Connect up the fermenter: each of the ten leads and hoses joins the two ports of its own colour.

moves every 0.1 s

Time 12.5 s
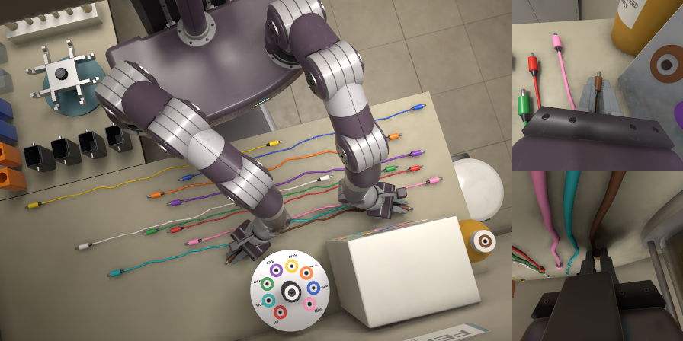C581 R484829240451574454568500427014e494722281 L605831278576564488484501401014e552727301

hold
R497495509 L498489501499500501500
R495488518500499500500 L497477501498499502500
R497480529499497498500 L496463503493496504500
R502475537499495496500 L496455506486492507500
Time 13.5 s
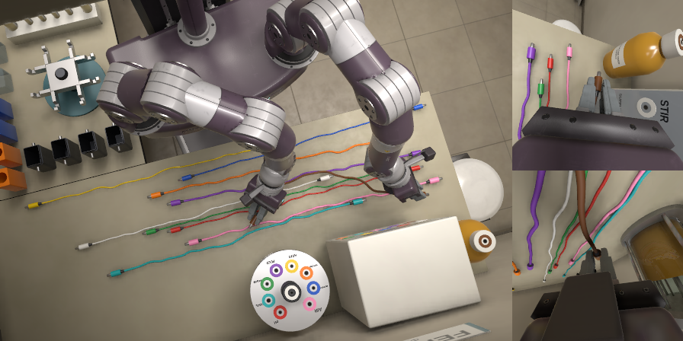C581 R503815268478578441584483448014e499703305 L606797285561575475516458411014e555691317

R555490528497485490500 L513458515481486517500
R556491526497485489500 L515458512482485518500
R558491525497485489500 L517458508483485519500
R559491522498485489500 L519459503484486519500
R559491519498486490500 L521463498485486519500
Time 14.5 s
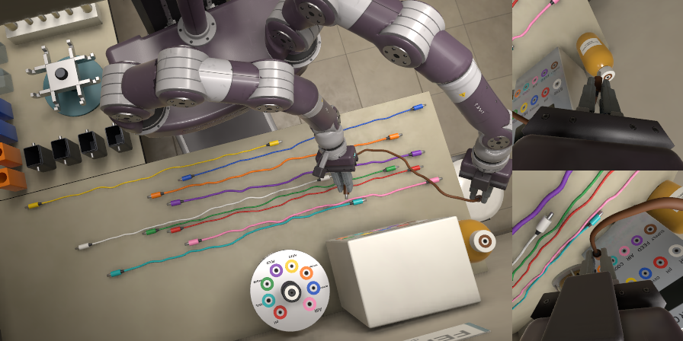C581 R565806288538568438586449497014e505707325 L628763277520585452585461465014e563680339

R563491506498485489500 L520483468487488523500
R563493501498484489500 L519487465488488524500
R561496494497485490500 L518494464489489524500
R549501484498488492500e509531484 L514506465491490520500
R535505476499492494500e507530481 L508518468492493516500e524548484
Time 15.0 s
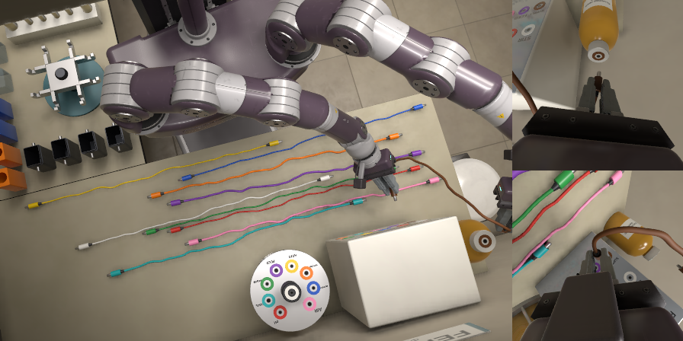C581 R594805285561559447576438518014e509721321 L638761259498579439599494489014e580696331

R519506476e504524483 L502521476495496509500e516538487
R508505481 L499518486
R502502490 L497510495499499500500
R499500497 L497503499
hold
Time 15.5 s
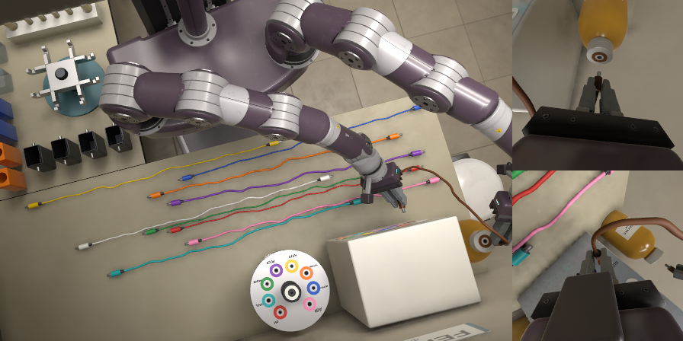C581 R598807278563557448574436520014e510728316 L638768254495577436600500492014e584707327

hold
hold
hold
hold
R498498500 L497498501
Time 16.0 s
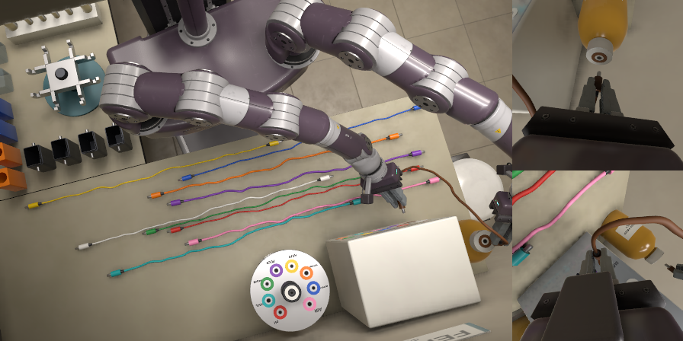C581 R598807278563557448574436520014e510728316 L638768254495577436600499492014e584707327

hold
hold
hold
R502495495499502499500 L497506503501500502500
R507492490499503499500 L496513504501500503500
R506494489499503500500 L496514503501500502500
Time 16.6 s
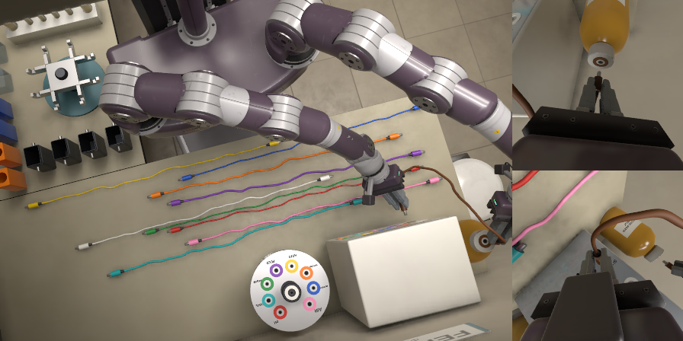C581 R600806276562556446574436518014e510729315 L638771254493577437600502491014e584709327

R503497490 L497511502
R501498492 L498508501
R500498493 L498506501
R500499493 L498506501
R501498493 L498507501
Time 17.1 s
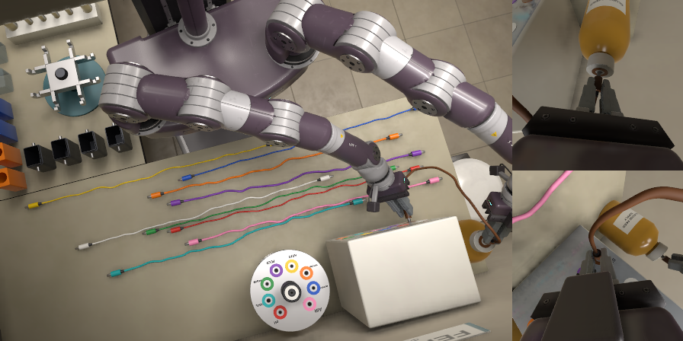C581 R601805271561557445575436518014e511731313 L638776255493577437600502492014e585712326

R500498495
L497503501
hold
hold
R501498495 L497506500502500502500
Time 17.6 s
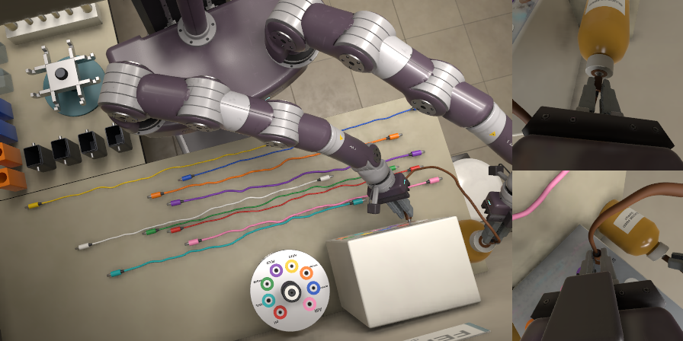C581 R601805270561557445575436518014e511732313 L638776255493577437600502492014e585713326

R502499492499501499500 L497510499503500502500
R504499488 L497516498503500502500
R506500484498501498500 L497519497503501502500
R507500482 L497523496504500503500
R507499481 L497525496505500503500
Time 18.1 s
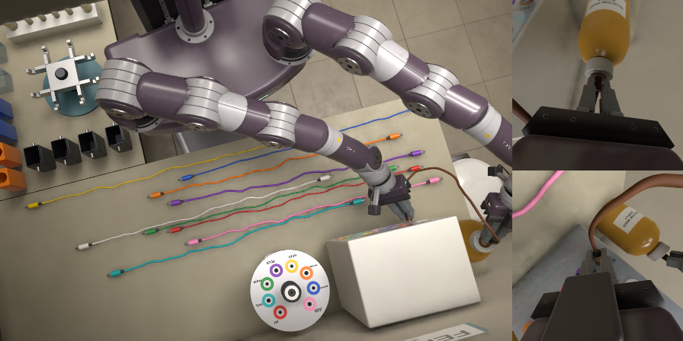C581 R602806270561557445575436518014e511736312 L638778254493578438600503492014e586719325

R507499481
R507499481498502498500
hold
L496521496
hold
hold
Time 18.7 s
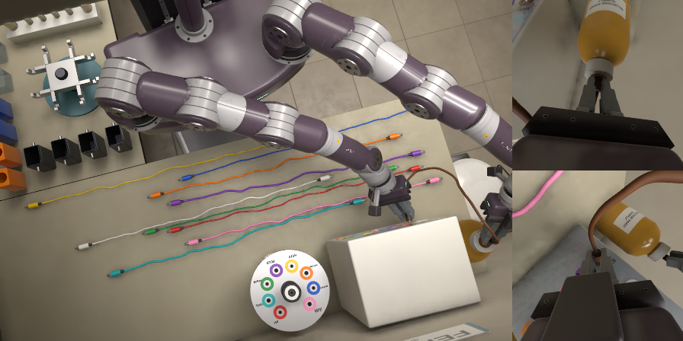C581 R602806269561557445575436517014e511736311 L638779254493578438600503492014e586721325

R503498482 L496519497
R501498483 L496517497504501502500
R500498484 L496516497
hold
L496516497
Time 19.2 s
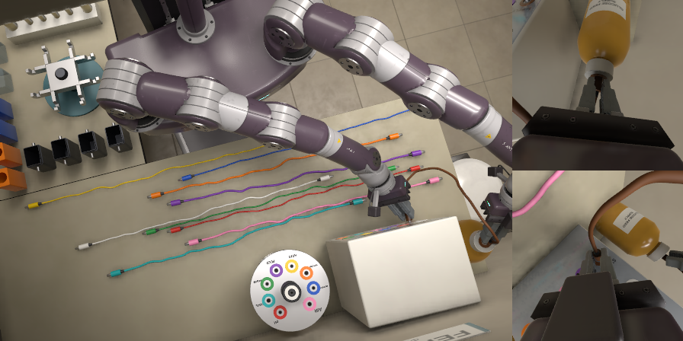C581 R602806269562557446574435518014e511735311 L638779254492578438600504492014e586719325

hold
hold
R501498482497504499500 L496517497
R502498481 L497517497
hold
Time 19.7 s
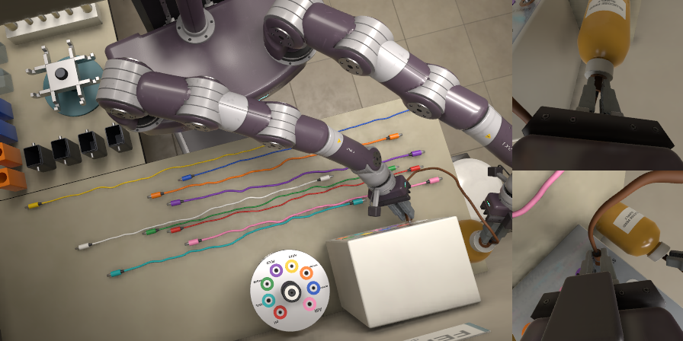C581 R602806269562557446574436518014e511735311 L638779254492578438600504492014e586719325

hold
R502498479 L497518497
R502499478
R502499478 L497518496
hold
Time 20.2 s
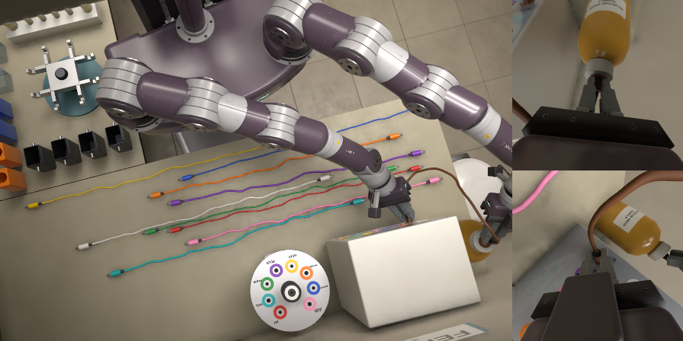C581 R602806268562557446574436518014e510736310 L638779254492578438600504492014e586720325

hold
hold
R501499488497503499500 L498512498502500501500
R500499494498502500500 L498505499501500500500
R498498498499501500500 L498500501500500499500
R496498501499500500500 L498497501
